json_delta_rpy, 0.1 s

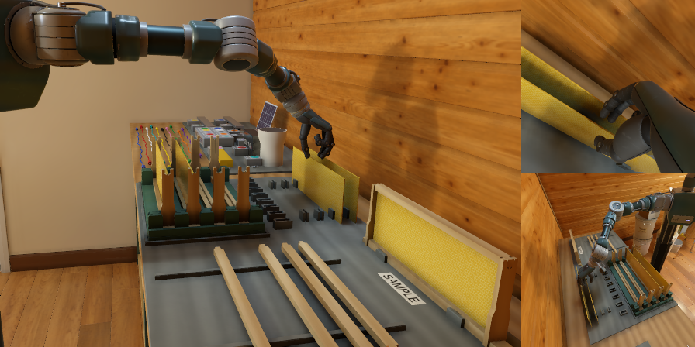R 659 -518 1017, 0 0 -100, 60 -80 0, 26, tips 15 26 124, 24 67 125, 7 68 126, -10 40 66, -22 40 59. Base. Camera -715 -898 1323, 90 36 -25, 38 -93 3

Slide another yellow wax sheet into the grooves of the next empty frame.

{"arm": {"position": {"x": 0.3, "y": -0.2, "z": -1.0}, "grip": 0.24, "thumb": {"thumb_x": 0.0, "thumb_y": 1.7, "thumb_z": 0.0}, "index": {"index_x": 0.0, "index_y": -2.1, "index_z": 0.0}, "middle": {"middle_x": -1.0, "middle_y": -4.1, "middle_z": 0.0}}}
